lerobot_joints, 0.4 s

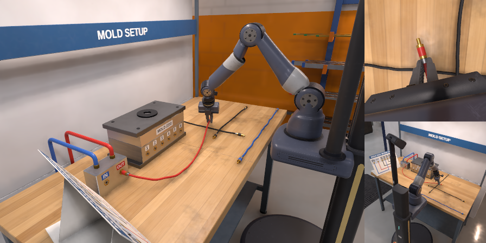R joints -3 51 85 -29 43 97, 553 -50 41, 8 -33 -94, -96 -29 2, 10. Torso joints 588. Base. Camera -2 1139 588, 49 -78 -39, -85 -52 -3
{"j1.pos": -2.6, "j2.pos": 51.0, "j3.pos": 85.4, "j4.pos": -28.7, "j5.pos": 43.3, "j6.pos": 96.6, "grip.pos": 9, "t1.pos": 587.7, "forward.pos": 0.0, "left.pos": 0.0, "turn_left.pos": 0.0}

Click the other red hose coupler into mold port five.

{"j1.pos": -4.5, "j2.pos": 43.4, "j3.pos": 91.9, "j4.pos": -22.9, "j5.pos": 36.4, "j6.pos": 83.7, "grip.pos": 0, "t1.pos": 587.7, "forward.pos": 0.0, "left.pos": 0.0, "turn_left.pos": 0.0}
